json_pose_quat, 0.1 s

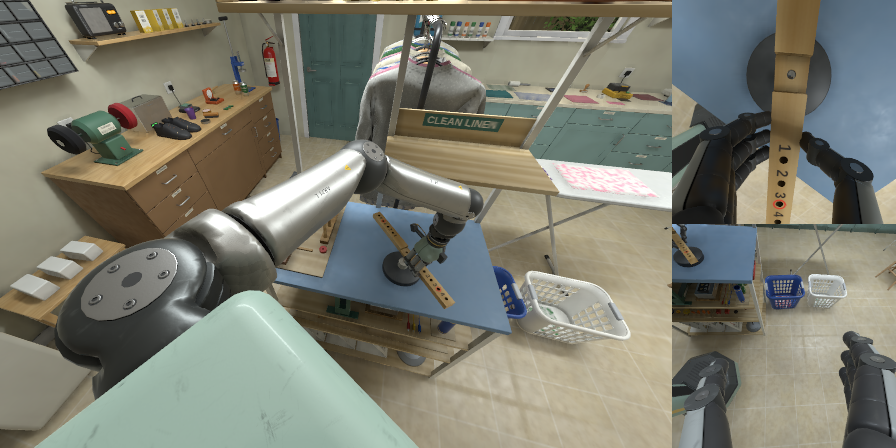R 308 -574 1181, 63 27 -73, 49 -86 11, 126, tips 0 -75 145, 23 74 147, 0 74 147, -23 74 147. L 627 130 960, 1 9 -100, 91 -41 -3, 28, tips 0 25 144, 23 -21 146, 0 -20 146, -23 -21 146. Base. Head 42 46. Camera 114 51 1614, 52 47 -72, 67 -74 0
{"right": {"position": [0.308, -0.574, 1.181], "rotation": [0.044, -0.894, -0.258, -0.363], "gripper": 0.126, "thumb": [0.000, -0.075, 0.145], "index": [0.023, 0.074, 0.147], "middle": [0.000, 0.074, 0.147], "ring": [-0.023, 0.074, 0.147]}, "left": {"position": [0.627, 0.130, 0.960], "rotation": [0.033, -0.841, -0.540, -0.028], "gripper": 0.028, "thumb": [0.000, 0.025, 0.144], "index": [0.023, -0.021, 0.146], "middle": [0.000, -0.020, 0.146], "ring": [-0.023, -0.021, 0.146]}, "base": [0.000, 0.000, 0.000], "head": [0.733, 0.799]}

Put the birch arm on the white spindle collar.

{"left": {"position": [0.625, 0.126, 0.960], "rotation": [0.034, -0.841, -0.540, -0.030], "gripper": 0.013, "thumb": [0.000, -0.004, 0.132], "index": [0.023, -0.004, 0.140], "middle": [0.000, -0.002, 0.139], "ring": [-0.023, -0.005, 0.141]}, "head": [0.732, 0.800]}
